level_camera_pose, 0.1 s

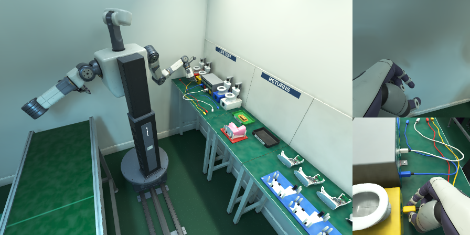R 176 851 1637, 53 82 20, -1 24 -97, 0, tips 7 40 121, 16 59 126, 7 45 63, -11 43 56, -22 42 51. L -733 770 1311, 52 82 26, 45 0 -89, 12, tips 15 -28 124, 15 -65 125, 6 -44 74, -10 -40 66, -22 -39 59. Base. Camera 894, -1 63 78, 100 2 0
R544713659553582520499524403000t500500500i500500500m500500500r500500500l500500500 L317692578552582526545500411012t500500500i500500500m500500500r500500500l500500500 B500500500

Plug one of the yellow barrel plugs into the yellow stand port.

R546713660554582521500525403000t512527487i508464480l501500500 L317692578551582526545500411012i499499500l501500500
